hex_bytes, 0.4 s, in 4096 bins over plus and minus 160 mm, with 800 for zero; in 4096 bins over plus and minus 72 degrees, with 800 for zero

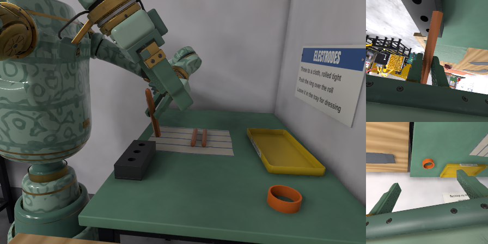R -17 69 378, 55 82 19, -32 -1 95, 110. L -76 175 638, -43 63 -65, 86 7 -50, 18. Base. Camera 1184, 1 30 95, 100 -3 0

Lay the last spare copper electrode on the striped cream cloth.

800800800800800800000B5E7FB64C794A9871FFE4800800800
